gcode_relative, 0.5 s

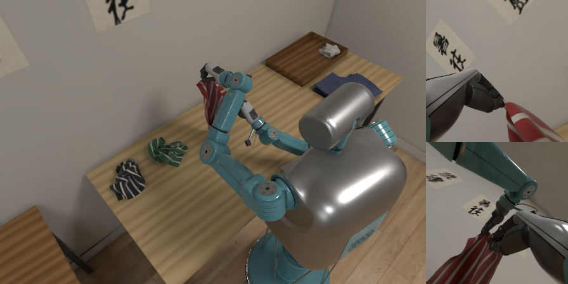R 551 68 345, 94 33 -11, 10 5 99, 0, tips 14 39 125, 25 45 124, 5 49 126. L 664 114 421, 57 16 -80, -77 -22 -59, 0, tips 14 -41 124, 17 -53 126, 5 -45 123. Base. Camera -212 591 1223, 54 -31 -78, -52 -86 -2

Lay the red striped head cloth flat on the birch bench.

T1 G91 G1 X24.2 Y-42.0 Z26.6 A-4.1 B11.5 C10.2 S0.0
T2 G91 G1 X5.4 Y7.7 Z3.9 A0.9 B-2.0 C-0.9 S0.0
